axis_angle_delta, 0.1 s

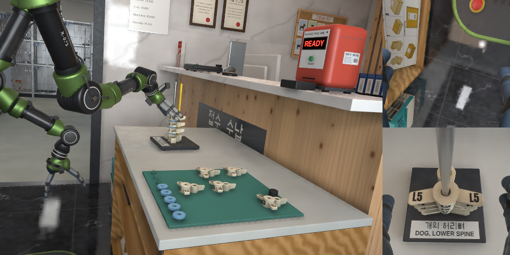R 603 206 881, 71 3 -71, 11 -99 7, 126, tips 0 -75 145, 12 74 146, -12 74 147. L 165 227 548, 24 2 -97, -97 -7 -24, 126, tips 0 75 145, 12 -74 147, -12 -74 147. Base. Camera 172 -1076 1118, 38 90 -21, 93 -36 9

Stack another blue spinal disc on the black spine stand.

right position: -3.3 -0.6 0.8; rotation: 0.17 0.45 -0.88 1.1; gripper: 12.1; thumb: 0.0 0.9 0.0; index: 0.0 -0.8 0.0; middle: 0.0 -0.9 0.0
left position: 0.0 0.0 0.0; rotation: 0.94 -0.35 -0.01 0.1
base: 0.0 0.0 0.0
